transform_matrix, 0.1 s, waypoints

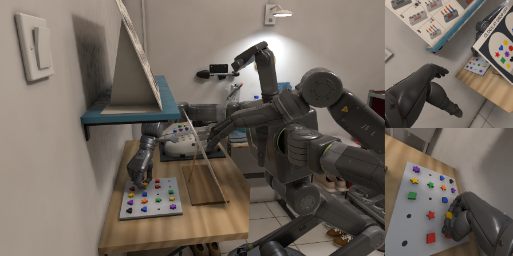R 569 5 18, 1 2 -100, 55 84 2, 7, tips 18 30 107, 18 60 108, 7 44 67, -10 41 60, -21 40 54. L 354 364 278, 24 -14 -96, -83 48 -28, 96, tips 15 12 123, 21 -106 124, 4 -106 125, -13 -107 122, -28 -104 102. Base. Camera 569 913 514, -19 -94 -29, -98 20 -1
right matrix: -0.838 0.545 0.008 0.569 0.545 0.838 0.018 0.005 0.003 0.019 -1.000 0.018; gripper: 0.007; thumb: 0.018 0.030 0.107; index: 0.018 0.060 0.108; middle: 0.007 0.044 0.067; ring: -0.010 0.041 0.060; little: -0.021 0.040 0.054
left matrix: -0.499 -0.832 0.241 0.354 -0.867 0.480 -0.137 0.364 -0.002 -0.277 -0.961 0.278; gripper: 0.096; thumb: 0.015 0.012 0.123; index: 0.021 -0.106 0.124; middle: 0.004 -0.106 0.125; ring: -0.013 -0.107 0.122; little: -0.028 -0.104 0.102
base: 0.000 0.000 0.000

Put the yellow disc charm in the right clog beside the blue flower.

right matrix: -0.841 0.541 0.005 0.574 0.541 0.841 0.020 -0.045 0.007 0.019 -1.000 0.042; gripper: 0.006; thumb: 0.017 0.030 0.105; index: 0.018 0.056 0.107; middle: 0.007 0.044 0.068; ring: -0.010 0.042 0.060
left matrix: -0.498 -0.832 0.243 0.354 -0.867 0.479 -0.137 0.364 -0.002 -0.279 -0.960 0.278
